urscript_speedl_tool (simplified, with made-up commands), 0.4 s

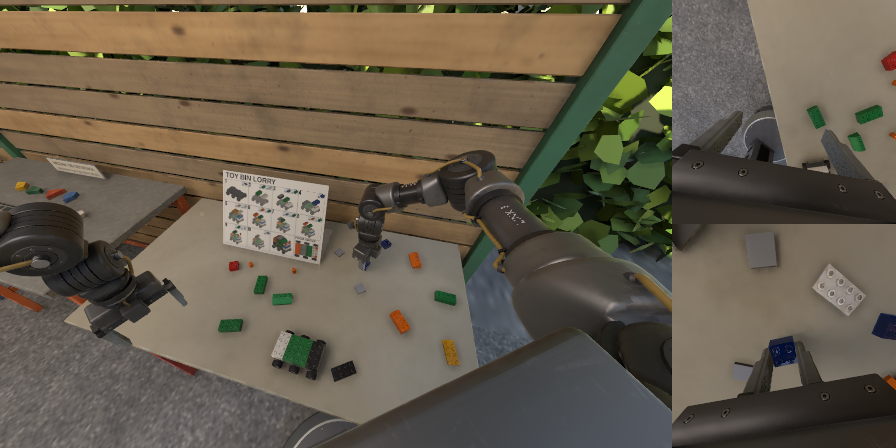R 106 675 490, 0 100 0, 63 0 78, 30. L -419 522 218, 0 100 0, 63 0 78, 110. Base. Camera 712, 0 70 72, 100 0 0

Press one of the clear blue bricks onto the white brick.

right: speedl(in_tool([0.014, -0.184, -0.071, 0.00, 0.01, 0.63]), a=5)
right: rq_move(210)
left: speedl(in_tool([0.000, 0.000, 0.000, 0.00, 0.00, 0.00]), a=5)
left: rq_move(0)
set_base([0.000, 0.000, 0.000])
